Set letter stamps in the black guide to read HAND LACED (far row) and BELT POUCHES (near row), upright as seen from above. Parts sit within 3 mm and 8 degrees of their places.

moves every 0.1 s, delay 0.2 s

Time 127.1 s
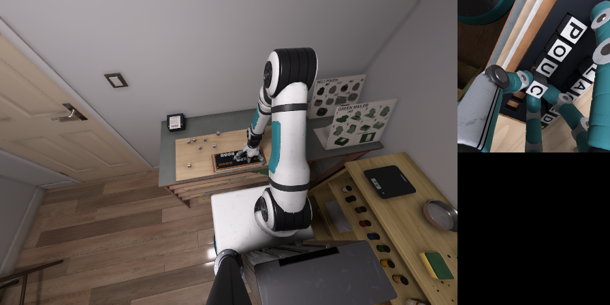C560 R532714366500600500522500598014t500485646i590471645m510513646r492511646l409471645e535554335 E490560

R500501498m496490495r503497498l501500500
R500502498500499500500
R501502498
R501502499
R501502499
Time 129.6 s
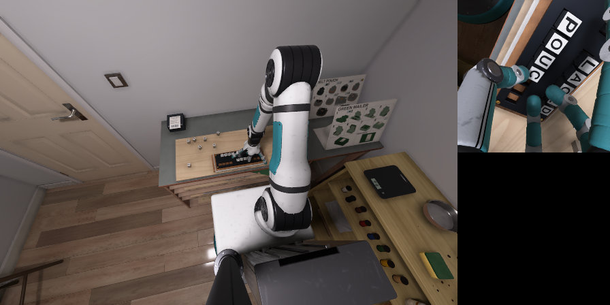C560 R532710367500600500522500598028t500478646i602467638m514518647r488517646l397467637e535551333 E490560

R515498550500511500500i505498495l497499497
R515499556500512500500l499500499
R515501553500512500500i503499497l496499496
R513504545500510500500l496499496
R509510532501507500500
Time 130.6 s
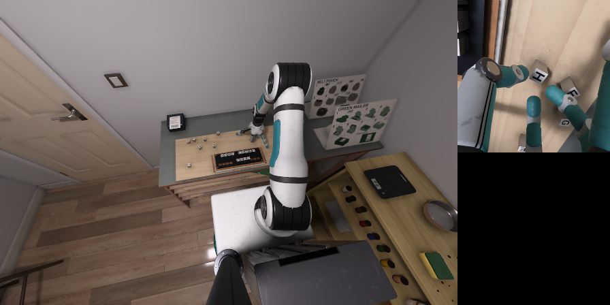C560 R543715404500600500548500588029t500477646i611464631m514518647r487518646l390464632e541568346 E490560

R500499499
hold
R500500499
R501503500
R501507501t500501500m499499500r501499500
R501510501i501500498r500499500
R500511500t500504498i500500499m498497498r502497498l499500499
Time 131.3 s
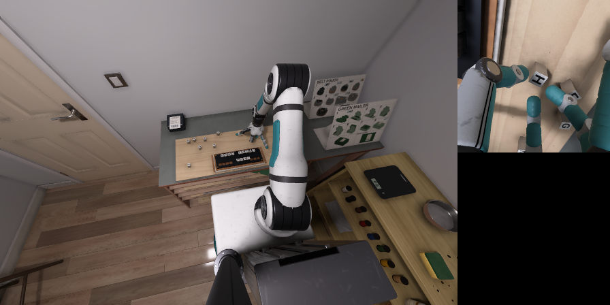C560 R542716404500600500548500588029t500477646i611464631m514518647r487518646l389464631e541569347 E490560

R500508499t500501500i502499498m499499500r501499500l498500498
R500505499t500503500i503499497m497497500r502497500
Rt500506501m496495501r504495501l497499497
Rt500509500m497497500r502497500
Rt500504500m497496500r503496500
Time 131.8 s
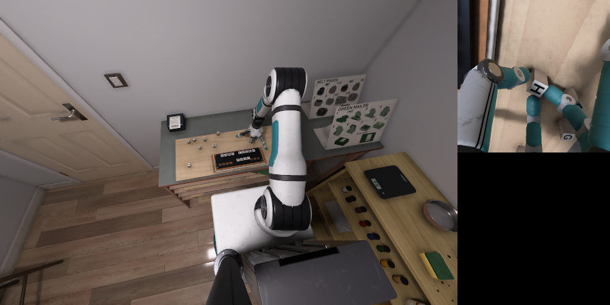C560 R542721404500600500548500588024t500480646i610464632m512516646r488516646l390465632e541573349 E490560

Rt500501499m499497498r501499499
R501497499t500503497i502499498m497493496r503496498l499500499
R501494499t500508495i499500501m495492495r504495496l502501502
R501486499t500510494i495502504m495492495r504495496l505502505
R500478498t500506497i494502505m496494497r502498499l507502505
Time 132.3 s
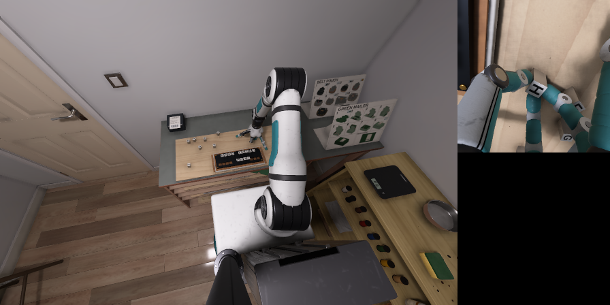C560 R542721405500600500548500588016t500484647i610464632m510514647r491512646l390464632e541573349 E490560

R500471493500499501500i494502505l507502505
R499469485500497502500t500507497i494502505m496493496r502498499l506502505
R499476472500494503500t500508496i496501503m495492495r503496497l507502504
R498485460500492504500m495491495r504496497l506502504
R497493449500489506500t500509495
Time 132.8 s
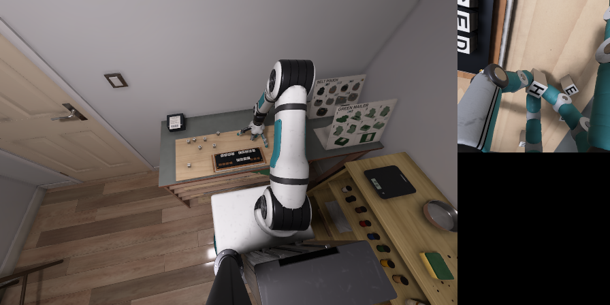C560 R542709402499600500546500589014t500485646i602467638m509514647r492511646l398467638e541563343 E490560

R496497444500488506500l505501502
R497500446500489506500l503501502
R497502454500491505500
R498505467500493504500l503501501
R499508480500495503500l501500500
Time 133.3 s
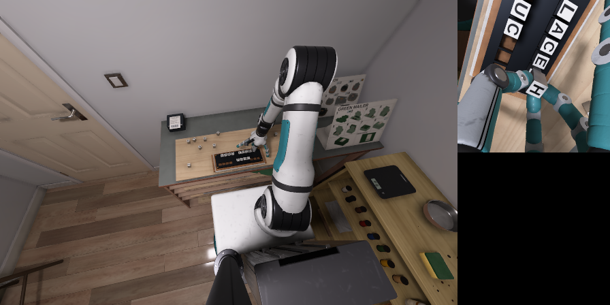C560 R540706377489599500529503596014t500485646i600467640m510513647r492511645l407470643e544551333 E490560

R500513490
R501516496r503497498l502501501
R501513499
R501508499
hold
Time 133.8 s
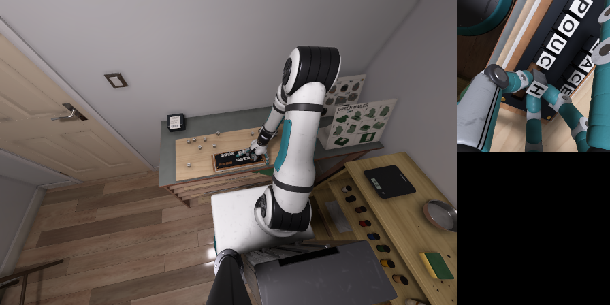C560 R539711367485599499522504598014t500485646i600467640m510513647r492511645l408470644e545553334 E490560

R500500499
Rm495490494
hold
hold
R500500499
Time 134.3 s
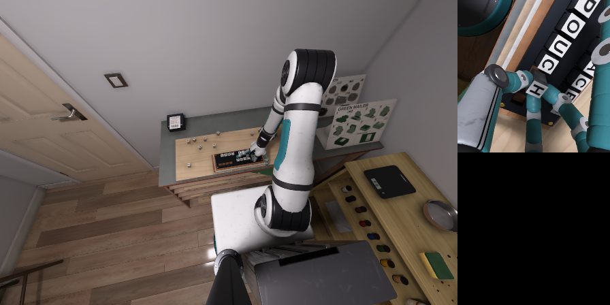C560 R539714367485599499522504598014t500485646i600467640m510513647r492511645l410471645e545555336 E490560

R500501499
R500502499500499500500
R500502499
R500503499
R500504499
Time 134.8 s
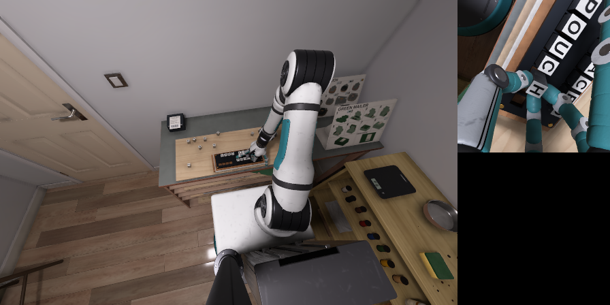C560 R539715367485599499521504598014t500485646i600467640m510513647r492511645l410471645e545555336 E490560

hold
hold
hold
R501501499
R501503500t500506497m496492496r502498499
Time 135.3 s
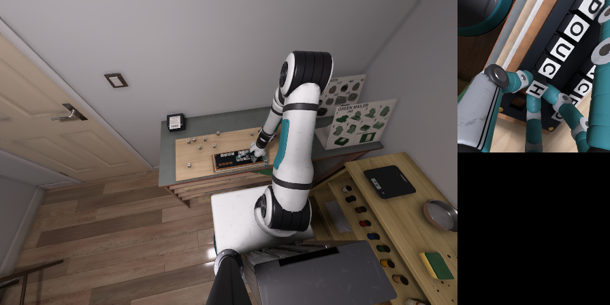C560 R538716366485599499521504598014t500485646i600467640m510513647r492511645l410471645e545557337 E490560

Rt500502499m499497499r501499500
R500501499t500499500m500501500r500501500
R500500499
R500498499m500501499r499501499
R501495499t500499500m501501500r499501500
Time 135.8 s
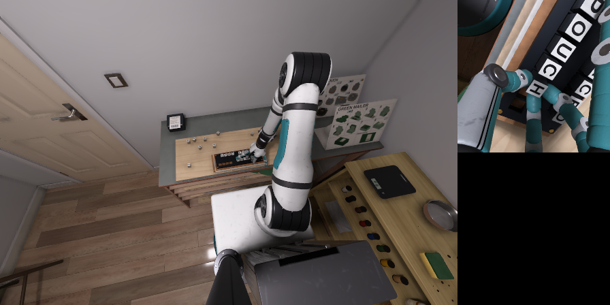C560 R538717367485599499521504598016t500483646i600467640m510514647r492511646l410471645e545557338 E490560

R501491499t500497500m502502500r498503500
R501485499t500494500i504499497m503503500r496505501l492497496
R501482500500501500500i506498495r496505501l487496492
R505484504500505500500t500497500i505499496r497504501l487496492
R510489510499510500500i509497492l487496491
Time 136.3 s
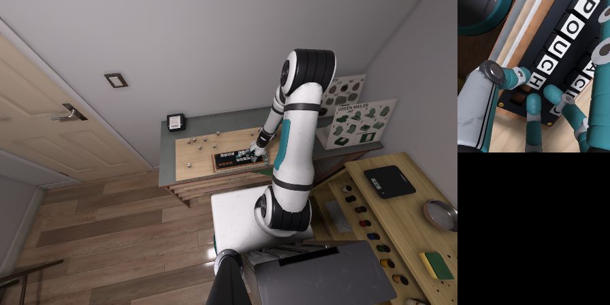C560 R539713367485599499521504598024t500479646i601467639m512517647r489515646l407470643e545555336 E490560

R520494521498519500500i510497492l489496491
R529497530497529500500l491497493
R537498538497536499500i506498495
R541498543496541498500
R542499546496543497500i503499497
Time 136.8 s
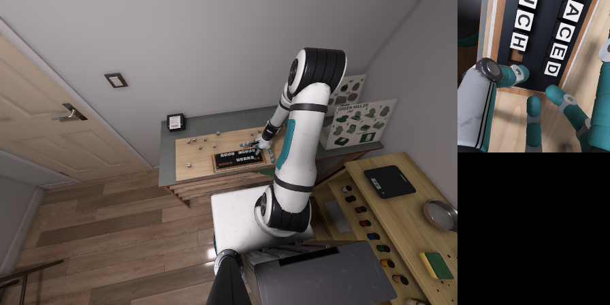C560 R548709377485599501553507585029t500477646i609465633m514518647r487518647l389464631e549553334 E490560

R542499546496544496500
R542499546497544496500
R541500545497543495500
R538502541497539495500
R532504535498533495500
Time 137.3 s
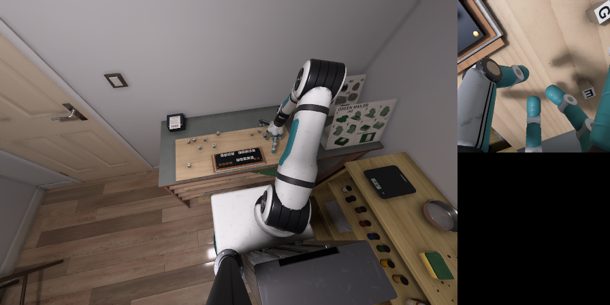C560 R571708402493600502598507521029t500477646i612463629m514518647r487518647l388464630e558563340 E490560

R523509525499524496500
R513514514499515497500
R506513506500507499500
R501509501
R499504499
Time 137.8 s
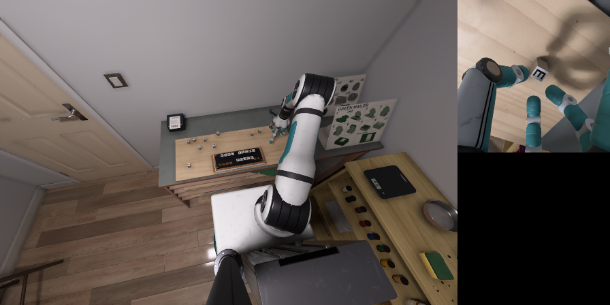C560 R584714416500600499597500475029t500477646i613463629m514518647r487518647l388464630e563577347 E490560

hold
hold
R500499499
R500500499
R501503499
R502506499t500501500m498498500r501498500
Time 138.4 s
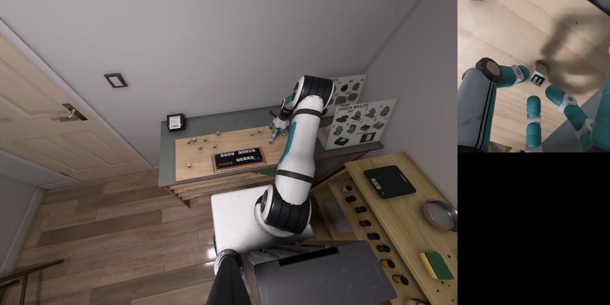C560 R584715416500600500597500475029t500477646i613463629m514518647r487518647l388464630e563580348 E490560

R502509500m499499499r501499499
R501511500t500504498i498501502m497496498r503496498l502500501
R500509499t500502500i500500499m498498500r502498500l500500499
R499504499t500505501i500500499m497496501r503496501
R499500499t500507501i501500499r502498501
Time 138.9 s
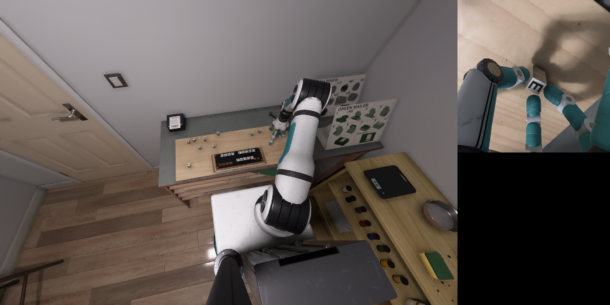C560 R585720416500600500597500475023t500480645i612464630m512516646r489516646l389464631e564583349 E490560

Rt500504500m497496500r503496500
Rt500501499m499498499
Rt500503498i499500501m497495497r502497498l500500501
R500498499t500508495i496501504m495493495r503496496l502501502
R500494499t500508496i494502505m496494496r503497497l505502505
R500485499i494502505l506502505
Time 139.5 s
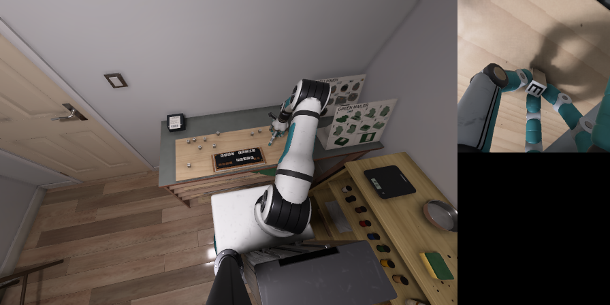C560 R585721416500600500597500475016t500483647i613464629m510513647r491512647l387463629e564584350 E490560

R500476498500499500500i494502505r502498499l506502505
R496470494500495500500t500506497i494502505l506502505
R491469489500490501500t500507496i494502504m496493496r503497498l506502505
R483476479500481502500t500508496i494502504m495492495r504496497l506502504
R475485469500471502500t500509495i494502504m495491495r504495497l506502504
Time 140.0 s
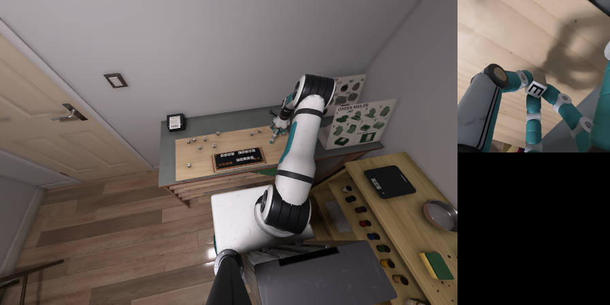C560 R584712415500600500597500478015t500485646i605466636m509513647r491512646l395466635e563577347 E490560

R468493460501464503500i493502504l507502504
R465497455501460504500i493502504l507502504
R463499453502457504500i494502503l507502504
R463499453502456504500i494502503l507502503
R463499453503457505500
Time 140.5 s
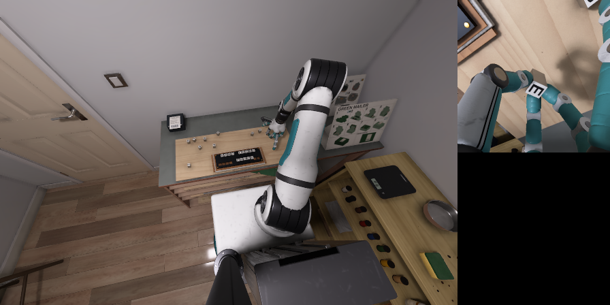C560 R570705399495600500595505531014t500485646i595469642m509513647r492511645l404469641e557562339 E490560

R464499454503458505500
R467501458504461504500
R472502464504467504500
R480505474502476503500
R488508485501485502500
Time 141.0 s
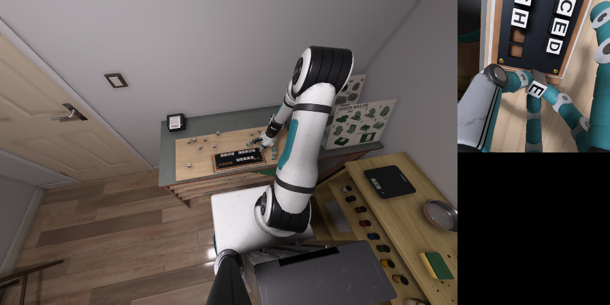C560 R551706375488599500545506589014t500485646i589471645m510513647r492511646l411471645e550551332 E490560

R495513493501493501500
R499515497
R501512499
R501507499r504497498l500500501
R501503499
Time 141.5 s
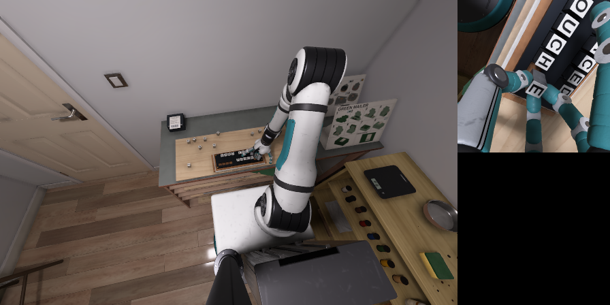C560 R544711368485599499522504598014t500485646i589471645m510513647r492511646l411471645e549553334 E490560

hold
hold
R500500500500501500500
R500502500
R500502499500501500500
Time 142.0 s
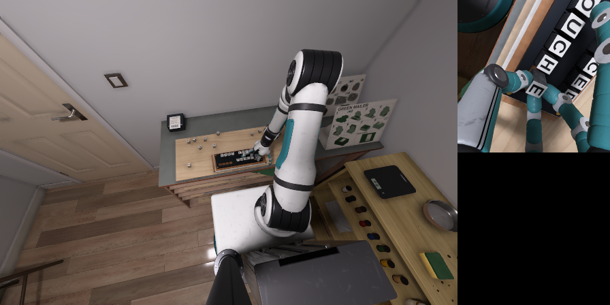C560 R544713368485599499522504597014t500485646i589471645m510513647r492512646l411471645e549555336 E490560

R500502499m494490494
R500503499
R500504499
hold
R500500499
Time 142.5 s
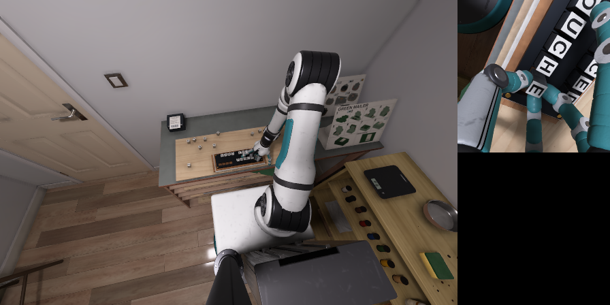C560 R544715368485599499523504597014t500485646i589471645m510513647r492512646l411471645e549556337 E490560

hold
hold
R500501499
R500503499t500506497m496492496r502497498
Rt500502499m499497498r501499499
R500501499t500499500m500501500r500501500
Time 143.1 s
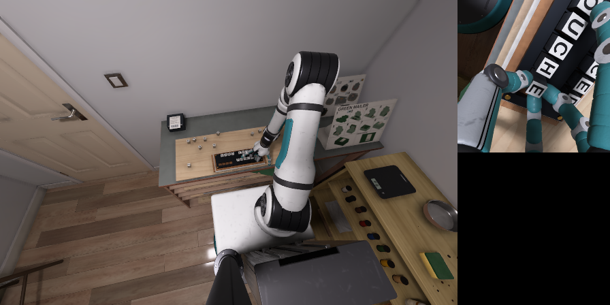C560 R544716368485599499523504597014t500485646i589471645m510513647r492512646l411471645e549557338 E490560

Rm500501500r500501500
R501498499m500501500r499501500
R501495499t500499500m501501500r499501500
R501491499t500497500m502502500r498503500
R500486499t500494499i508497496m503504499r496505500l492497496
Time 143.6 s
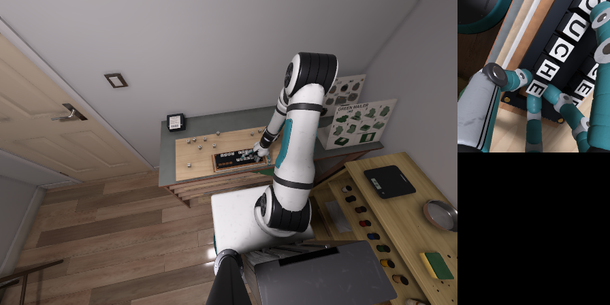C560 R544717368485599499523504597017t500483646i589471645m511515647r492512646l411471645e549558338 E490560

R499482500t500496500i513496492l487496492
R495484503500502500500i513496492r497504501l487496492
R489489508499504500500t500499501i513496491l487496491
R478494517499508499500i510497493l488496491
R467496527499512498500i508497494l491497492
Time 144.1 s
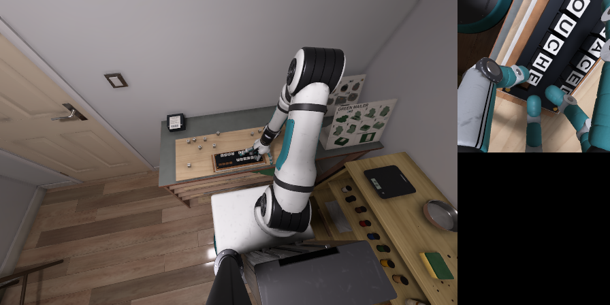C560 R543710369485599500524504597028t500478646i599468639m513518646r488517646l400468640e548553334 E490560

R457497533498515498500i506498495
R452498536498518498500
R451499538499519497500l496499496
R450499539499519497500l496499496
R450499539499519497500i501500499
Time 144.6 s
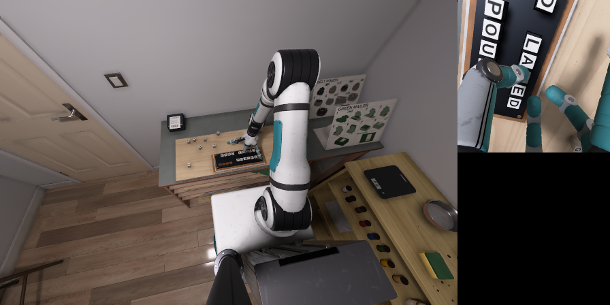C560 R525708383489599499546506589030t500477647i611464630m514519646r487518647l391465633e535556337 E490560

R451499538499518497500
R451499538500518497500
R452499538500518497500
R456501535500517497500
R463504529500515498500
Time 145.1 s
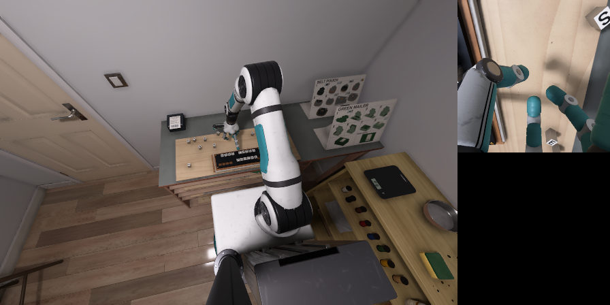C560 R498708404496600500573503568030t500477647i613464629m514519646r487518647l391465633e519567342 E490560

R474510520501510499500
R485514512501506499500
R494513505
R499509501
hold
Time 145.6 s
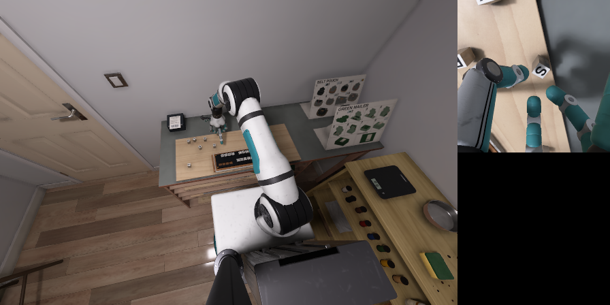C560 R481713418501600500587500550030t500477647i613464629m514519646r487518647l391465633e509582347 E490560

R501500499
hold
hold
R502503500
R503507501t500502500m499499500r501498500
R503511501t500503500m498497500
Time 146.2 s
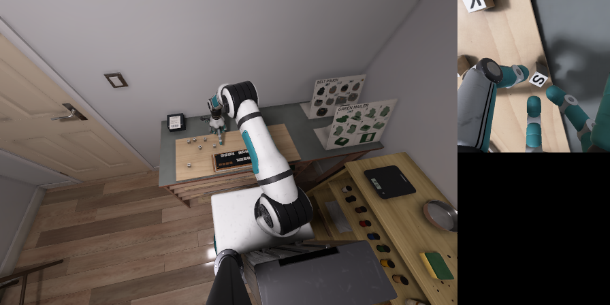C560 R480715419500600500587500550030t500477647i613464629m514519646r487518647l391465633e509584348 E490560

R502511500t500504498i499500501m499498499r502497498l497499497
R501508499t500501500i500499500m500500501r501499500l496498496
R501504499t500504500i500499500m498498500r502497500
Ri500501500m496495501r503496501
Rt500504500i500501500m497496500
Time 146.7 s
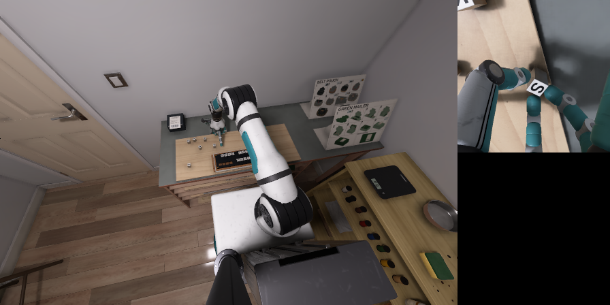C560 R481721419500600500587500550024t500481646i613463629m513517646r489516646l391465633e509588349 E490560

Rt500505500m497496500r503496500
Rt500501499m499498499r501499499
R501497499t500504497i498500502m497495497r502497497l499500499
R501494499t500507495i494502505m495492495r504495496l502501502
R501485500t500506497m496494497r502497498l505502505
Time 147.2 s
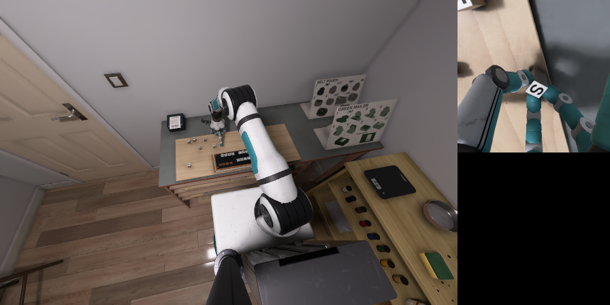C560 R481721419500600500587500550016t500484647i613464629m510514648r491512647l390464632e509589349 E490560

R502477499t500506497i494502505l506502505
R506470496500498501500i494502505m497495497l506502505
R512469491500496501500t500507497i494502505m496494496l505502504
R522475484500493501500t500508496i494502504m495493495r503496498
R532485477500490502500t500509495i494502504m495492495r504496497l503501502
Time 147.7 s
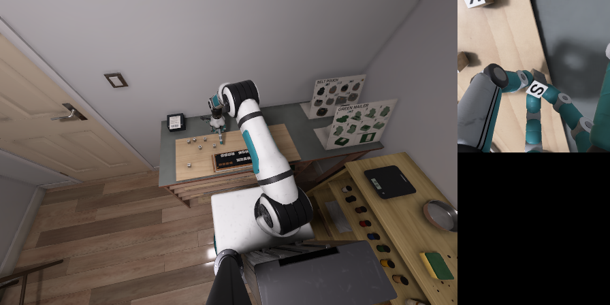C560 R482712419500600500586500551014t500485646i606466635m510514647r492511645l396466637e510582347 E490560

R541492471500487502500i493502504
R546497467500485503500i493502504
R548499466500484503500t500508496i493502504r503496498l501500501
R548499466500484503500i494502503m495491495l502501501
R547499466500484502500
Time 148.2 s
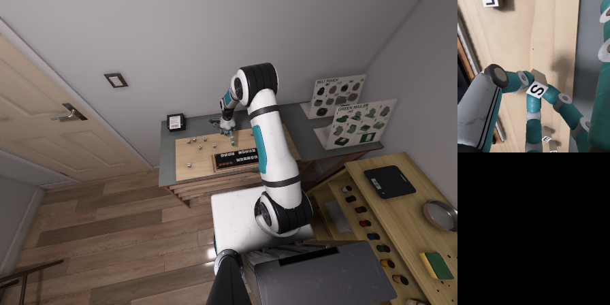C560 R499705406496600501574503567014t500485646i596469642m510514647r492511645l401468640e520565342 E490560

R547499465500484502500
R548499466501484503500i498500501l503501501
R548499466501484503500l504501502
R548500466501484502500
R547500466501484502500r502500499l505501502
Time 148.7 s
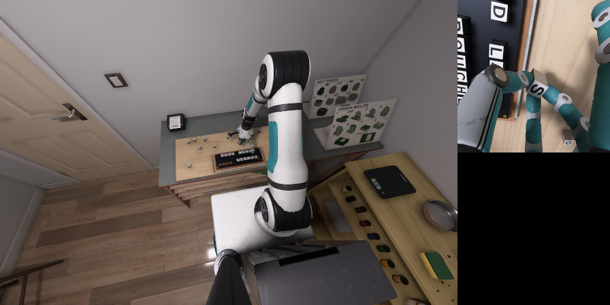C560 R524705388490600500552505586013t500485646i590471645m510514647r492510645l404469642e534555336 E490560

R542500469501485502500
R536502474501487502500
R526505481501491501500
R516508488501495501500m495490494l501501501
R507513494
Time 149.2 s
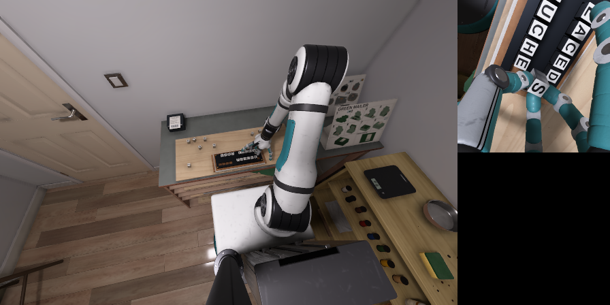C560 R546706372486599499527505596013t500486646i589471645m510514647r493509645l410471644e549551332 E490560

R502515498500499499500
R500513499
R500508499
hold
R500500499m495489494r502501500
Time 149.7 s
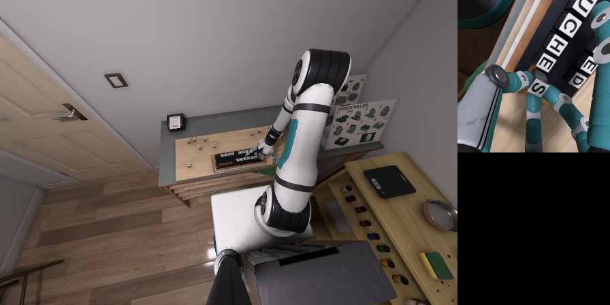C560 R550713369486599499522504598013t500486646i589471645m510514647r493510645l411471645e552555335 E490560

hold
hold
hold
hold
R501500499
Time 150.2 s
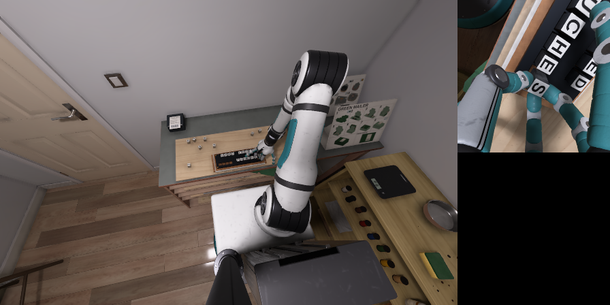C560 R550714369486599499522504598013t500486646i589471645m510514647r493510645l411471645e552556336 E490560

R501501499500499501500
R500502499
R500503499
R500503499t500508495m494488493r501501500
R500503499
hold
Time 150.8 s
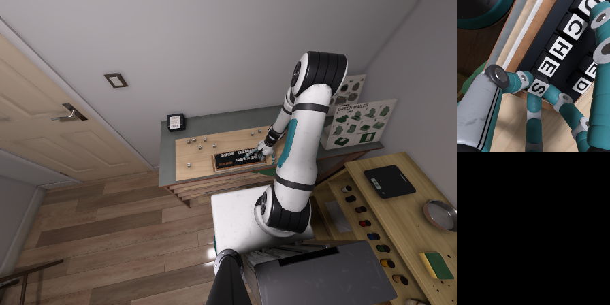C560 R550715369485599499521504598013t500486646i589471645m510514647r493510645l411471645e553557336 E490560

hold
hold
R501502499
R501504499t500506497m495491495
R500503499t500502499m498497498r500501500
R500501499t500499500m501500500
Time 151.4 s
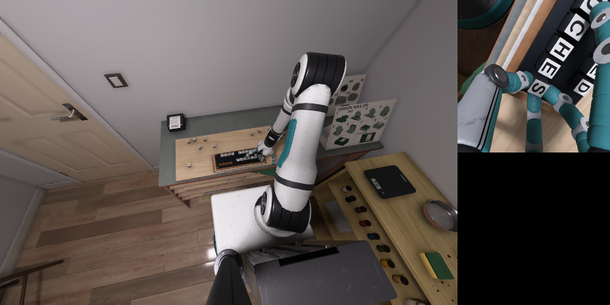C560 R550716369485599499521504598013t500486645i589471645m510514647r493511645l411471645e553558337 E490560

R500499499m501500500
R500498499t500499500m501500500r499501500
R500495499m500501499r499501500
R501491499t500497499m501502499r498503500
R501486499t500494500i508498496m502504500r496505501l492497496
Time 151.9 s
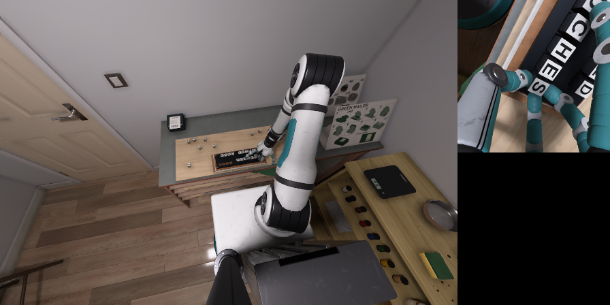C560 R550717369485599499521504598016t500484646i589471645m511515647r493511645l411471645e553558338 E490560

R499482500i513496492m502503500r495505501l487496492
R494484501500502500500i513496492r496504501l482494488
R486489502500505499500t500499501i513496491l485495489
R473493504499509499500i510497492
R461495507498513499500i509497493r499501500l494498495
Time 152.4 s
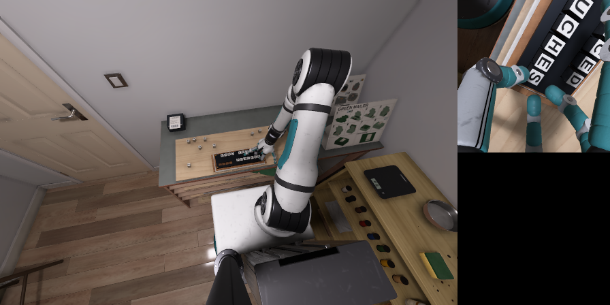C560 R549710369485599499522504597027t500478646i599468639m513518647r488517646l400468639e551553334 E490560

R450497509498516499500i506498495l496499497
R444499510498519499500i504499497
R442499510499520499500l499499499
R441499511499520499500
R441499511499520499500
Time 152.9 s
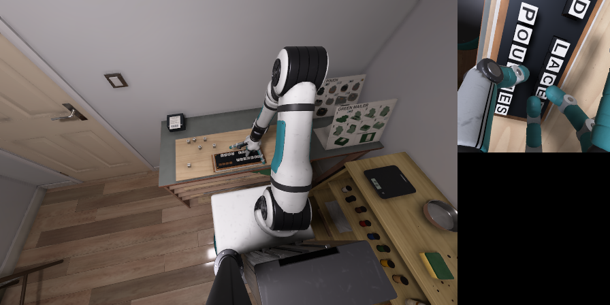C560 R527708373488599500546506589029t500478647i612464630m513518647r487518646l387464630e537552334 E490560

R442499511498520499500l499500499
R442499510498520498500
R442499511499520498500
R442499511499521498500
R442499511499521498500
